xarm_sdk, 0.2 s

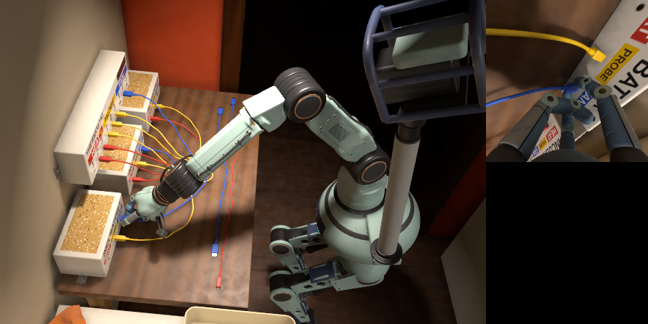R 615 203 32, 61 -2 -79, 79 -2 61, 27, tips 0 28 103, 16 12 151, -13 9 149. Base. Camera 344 939 1129, -2 -67 -74, -100 -5 7
arm.set_servo_cartesian([614.5, 202.5, 32.4, 142.2, 0.3, 88.3])
arm.set_gripper_position(161)
arm.move_thumb(0.0, 28.5, 102.7)
arm.move_index(16.3, 12.5, 151.2)
arm.move_middle(-12.8, 8.8, 149.1)
base.move(0.0, 0.0, 0.0)

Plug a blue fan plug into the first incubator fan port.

arm.set_servo_cartesian([611.4, 202.4, 32.3, 142.1, 0.3, 88.2])
arm.set_gripper_position(75)
arm.move_thumb(0.0, 28.5, 102.6)
arm.move_index(-6.8, 16.5, 143.2)
arm.move_middle(5.2, -6.2, 137.1)
base.move(-0.3, 0.0, 0.0)
